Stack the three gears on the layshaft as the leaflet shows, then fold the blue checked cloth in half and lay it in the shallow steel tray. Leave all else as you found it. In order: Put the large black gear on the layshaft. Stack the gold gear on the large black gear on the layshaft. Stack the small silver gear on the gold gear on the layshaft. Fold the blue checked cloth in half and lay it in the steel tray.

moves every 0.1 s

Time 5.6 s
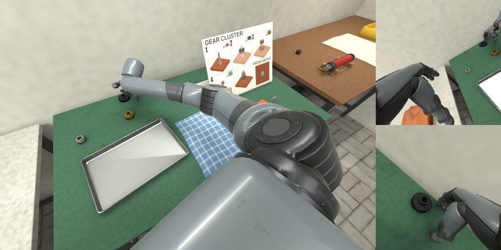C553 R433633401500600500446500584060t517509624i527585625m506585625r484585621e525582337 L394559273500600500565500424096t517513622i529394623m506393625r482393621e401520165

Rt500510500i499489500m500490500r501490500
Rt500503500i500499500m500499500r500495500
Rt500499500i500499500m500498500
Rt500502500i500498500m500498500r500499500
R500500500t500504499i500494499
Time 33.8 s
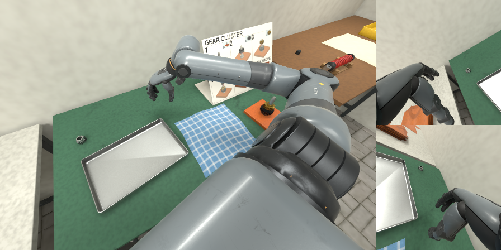C553 R475605363500600500402500521052t517512623i527581625m506581624r484581621e583566332 L394559273500600500565501424096t517513622i529394623m506393625r482393621e401520165

R446507483
R447507483
R447508482
R448508482
R448507483
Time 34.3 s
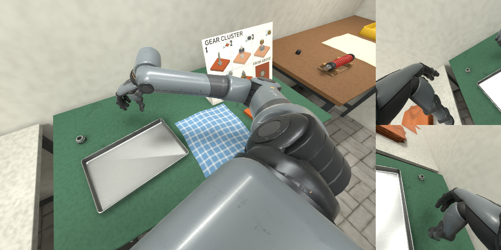C553 R446609353501600499402501521052t517512623i527581625m506581624r484581621e557578339 L394559273500600500565500424096t517513622i529394623m506393625r482393621e401520165

R448507483
R448507483
R448507483
R448507483501500501500
R448508483
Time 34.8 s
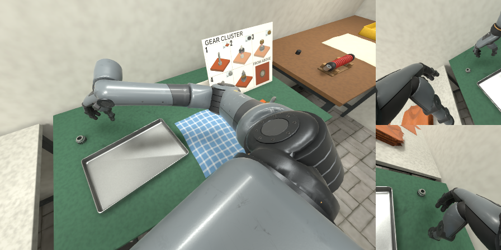C553 R418613344501600499402501521052t517512623i527581625m506581624r484581621e530582338 L394559273500600500565500424096t517513622i529394623m506393625r482393621e401520165

R449508484
R455507486
R462505488
R473504491
R484502495
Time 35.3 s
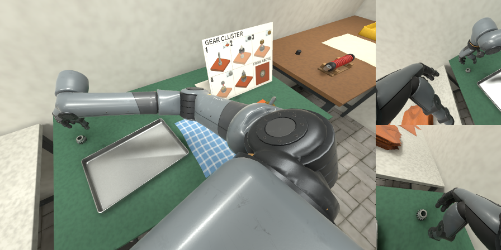C553 R395617337500600500402501521052t517512623i527581625m506581624r484581621e508580332 L394559273500600500565500424096t517513622i529394623m506393625r482393621e401520165

R493501498
hold
hold
hold
R498508496
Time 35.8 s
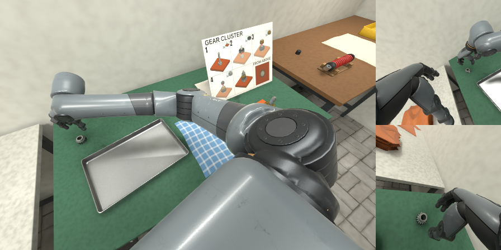C553 R393617336500600500402500521052t517512623i527581625m506581624r484581621e506580331 L394559273500600500565500424096t517513622i529394623m506393625r482393621e401520165

R495517492
R494523491
R494524493
R496523495
R499520498t500503500i500497500m500497500r500497500
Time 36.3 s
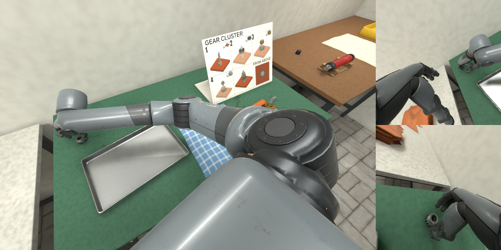C553 R391629332500600500402500521052t517512623i527581625m506581624r484581621e504584327 L394559273500600500565500424096t517513622i529394623m506393625r482393621e401520165

R500516499t500508500i499492500m500492500r501492500
R501512500t500512500i499488500m500488500r501488500
R501507500t500511500i499488500m500488500r501488500
Rt500510500i499490500m500489500r501489500
Rt500499500i500499500m500500499r500495500
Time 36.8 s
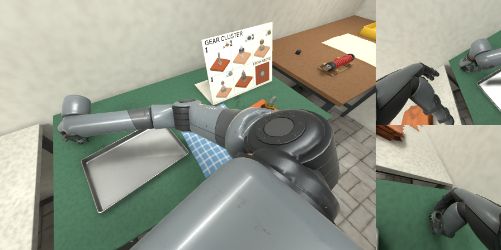C553 R390634332500600500402500521031t516521624i526569625m506568625r486566621e504586325 L394559273500600500565500424096t517513622i529394623m506393625r482393621e401520165

Rt501505499i500497499m500500499
Rt502512497i500495498m500499498
Rt502516496i499492498m500496499
hold
Rt502515497i499489498m500494499r500498500
hold
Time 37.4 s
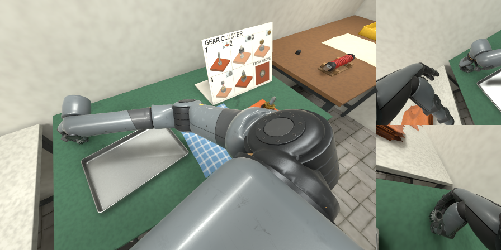C553 R391634332500600500402500521030t516523623i526570625m506569624r486564621e504586325 L394559273500600500565500424096t517513622i529394623m506393625r482393621e401520165

hold
R500490501e500494505
R501480501
R504472504
R510469508
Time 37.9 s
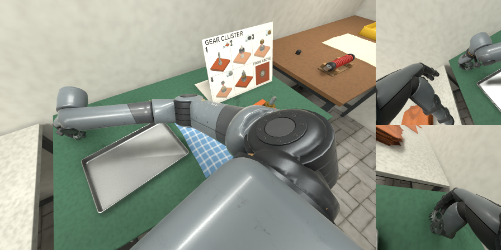C553 R392625333500600500402500521030t516522623i526569625m506569625r486563621e505583328 L394559273500600500565500424096t517513622i529394623m506393625r482393621e401520165

R520469517
R528471523
R530475525
R527480522
R519486515
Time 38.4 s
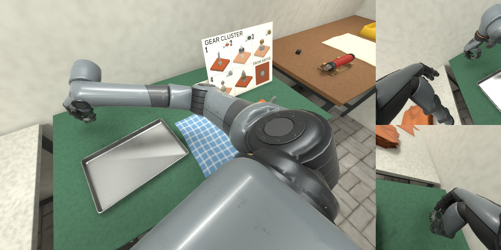C553 R406611345499600500402499521030t516522623i526569625m506569625r486563621e517580336 L394559273500600500565500424096t517513622i529394623m506393625r482393621e401520165

R511491509
R504496505
R501499501
hold
hold
B499500499
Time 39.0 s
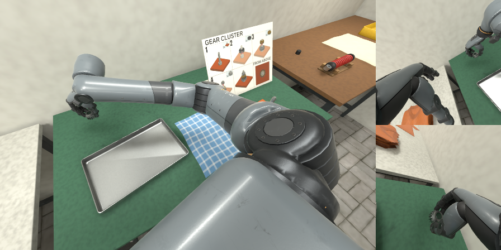C553 R408610347500600500402500521030t516522623i526569625m506569625r486563621e520579337 L394559273500600500565500424096t517513622i529394623m506393625r482393621e401520165

R500500500 B491500492
B478500478
R503498498 L503498498500500500500 B463501462
R506496498 B451502450
L506497498 B445503445
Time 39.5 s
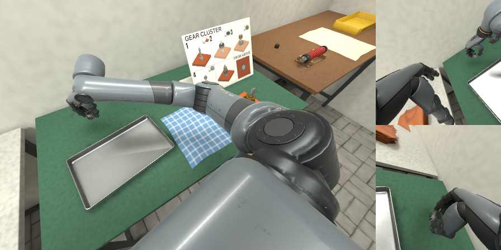C553 R408610347500600500402500521030t516522623i526569625m506569625r486563621e520579337 L394559273500600500565500424096t517513622i529394623m506393625r482393621e402519165

B445503446
B450503452
R497501500 B460502463
L497501500 B474501477
R497501501 B489501492
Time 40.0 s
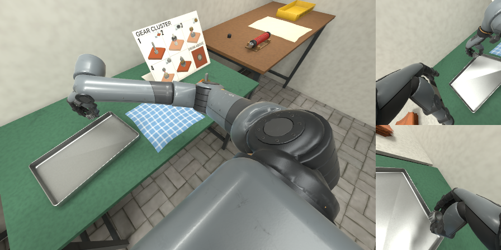C553 R408609347499600500402499521030t516522623i526569625m506569625r486563621e519580338 L394559274500600500565500424096t517513622i529394623m506393625r482393621e400520166

R496502501 L497502502
R496502501500500499500
hold
hold
hold
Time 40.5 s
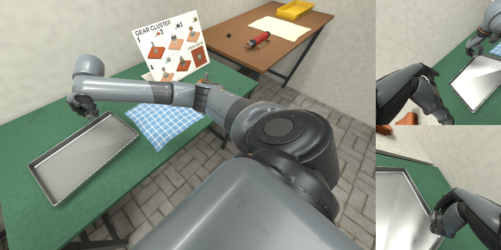C553 R408610347500600500402500521030t516522623i526569625m506569625r486563621e520579337 L394559273500600500565500424096t517513622i529394623m506393625r482393621e401520165

hold
hold
hold
hold
R509498504 B500500500
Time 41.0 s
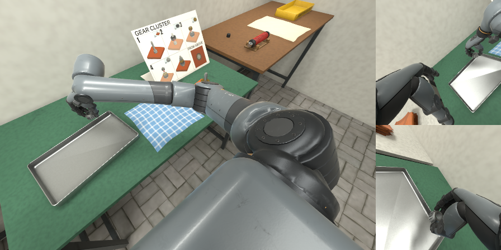C553 R408610347500600500402500521030t516522623i526569625m506569625r486563621e520579337 L394559273500600500565500424096t517513622i529394623m506393625r482393621e401520165

R518497510
R528497517500501500500
R536495522
R542495524500502500500
R545494525
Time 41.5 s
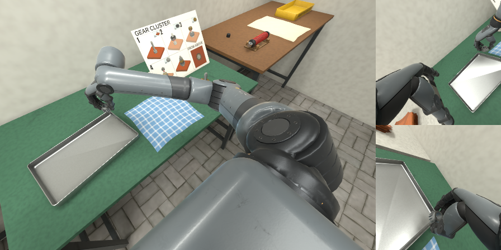C553 R424608356500600501403500523030t516522623i526569625m506569625r486563621e534580340 L394559273500600500565500424096t517513622i529394623m506393625r482393621e401520165

R545495526499501500500
R545494527499501500500
R545494526500502499500
R545495526
R545495526500501500500
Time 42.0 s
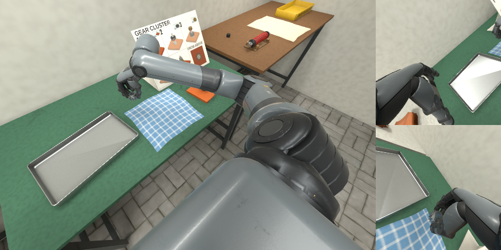C553 R448605371500600501403500525030t516522623i526569625m506569625r486563621e556576340 L394559273500600500565500424096t517513622i529394623m506393625r482393621e401520165

R545494526499501500500
R545494527499502500500
R545495527e531484493
R545495526500502499500
R545494526
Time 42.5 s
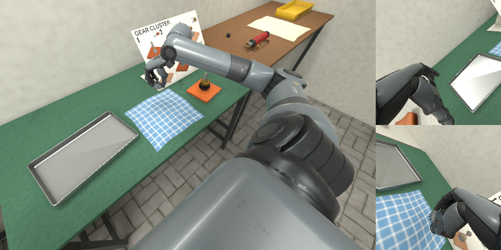C553 R473603385500600500404500528030t516522623i526569625m506569625r486563621e573569337 L394559273500600500565500424096t517513622i529394623m506393625r482393621e401520165

R545494526500501500500
R545495526500502500500
R545495526
R545494526500501499500
R545494526500501499500
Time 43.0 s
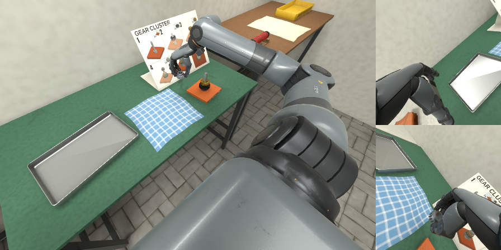C553 R498600400500600500405500530030t516522623i526569625m506569625r486563621e584563332 L394559273500600500565500424096t517513622i529394623m506393625r482393621e401520165

R545495526500502500500
R545495526500502500500
R544495525
R538495522500501499500
R532496518
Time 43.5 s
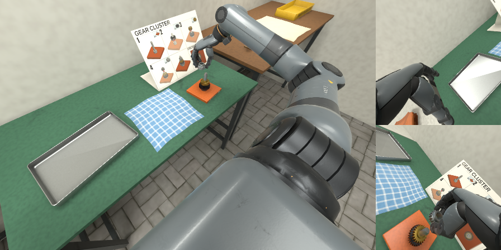C553 R521597414500600500405500533030t516522623i526569625m506569625r486563621e586560331 L394559273500600500565500424096t517513622i529394623m506393625r482393621e401520165

R522497513500501500500
R513498508
R506499503
hold
hold
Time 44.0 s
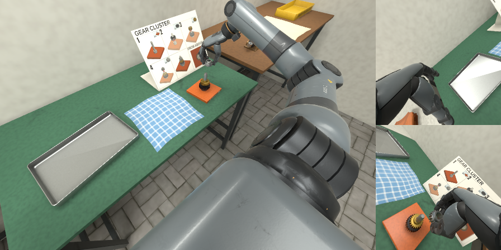C553 R528596418500600500406500533030t516522623i526569625m506569625r486563621e585560331 L394559273500600500565500424096t517513622i529394623m506393625r482393621e401520165

hold
Rt504515497i499490497
hold
hold
R496504493
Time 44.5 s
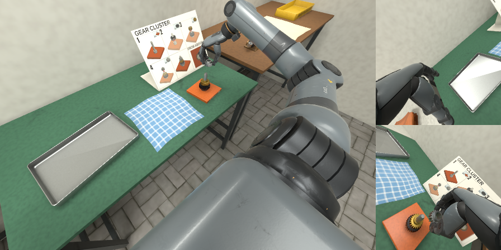C553 R528597418500600500406500533030t518522623i526569625m506568625r486563621e585560331 L394559273500600500565500424096t517513622i529394623m506393625r482393621e401520165

R493509486e510498493
R495511487t501515497
R497511491
R498512495
R499512498
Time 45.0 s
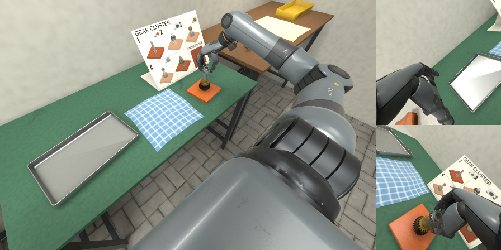C553 R526603412500600500406500533030t517522623i526569625m506568625r486563621e589561328 L394559273500600500565500424096t517513622i529394623m506393625r482393621e401520165

R499511500
R500512499
R500515499
R500519500
R500518501
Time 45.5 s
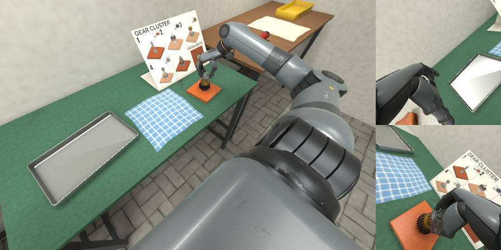C553 R526612412500600500406500533030t517522623i526569625m506568625r486563621e589564328 L394559273500600500565500424096t517513622i529394623m506393625r482393621e401520165

R500513500
R500507500
hold
R500502500
hold
hold
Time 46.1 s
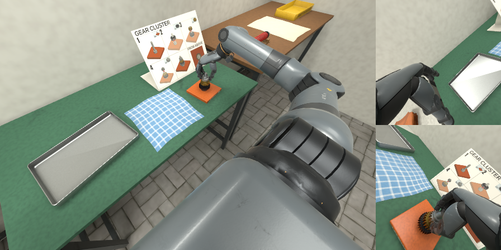C553 R526614413500600500406500533030t517522623i526569624m506568624r486563621e588566328 L394559273500600500565500424096t517513622i529394623m506393625r482393621e401520166

Rt501510498i500494499m500498499 L505505506t500496501i500504501m500504500r500505500
R500501500t500502500i500499500m500499500 L510511513t500491502i499509501m500510500r501510500
Rt500499500i500501500m500501500r500501500 L516517522t500490501i499511501m500512500r501512500
R500500501t500498500i500501500m500501500r500502500 L521521528t500488501i499512500m500512500r501512500
Rt500498500i500502500m500502500r500503500 L525525531t500488500i499512500m500512500r501512500
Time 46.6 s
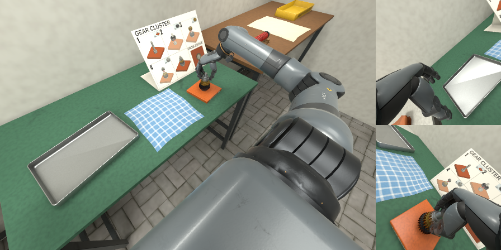C553 R526614412500600500406500533034t517519624i526571625m506569625r486564621e588566328 L402567283500600500565500424076t517500624i528408625m506407625r483408621e396518175

R500498500t500498500i500503500m500503500r500503500 L527527532t500489500i499512500m500512500r501512500
R500489499t500493500i501507500m500509500r499510500 L527528533t500489500i499510500m500512500r501511500e487496550
R500479499i501508500m500510500r499514500 L527527533t500496500i500505500m500505500r500505500e491497553
R500468499t500496500r499511500 L527526533t500497500i500503500m500504500r500503500e495500554
R498460498500501500500t500501500i500501500m500501500r500505500 L527527532t500497500
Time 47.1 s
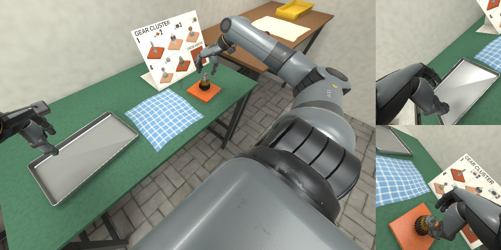C553 R525603412500600500406500534050t516513624i526579625m506580625r485578621e589562328 L417582302500600500565500424053t517489624i527420625m506419625r484419621e389517203

R494454494500504500500t500501500i500501500m500501500r500502500 L527527532
R489452489500507500500m500499500 L527528532t500497500i500503500m500502500r500501500
R483457483500511500500e510474493 L527528532t500499500i500501500m500501500
R478467479500514500500 L527527533
R477497477500514500500 L527527533i500499500m500499500
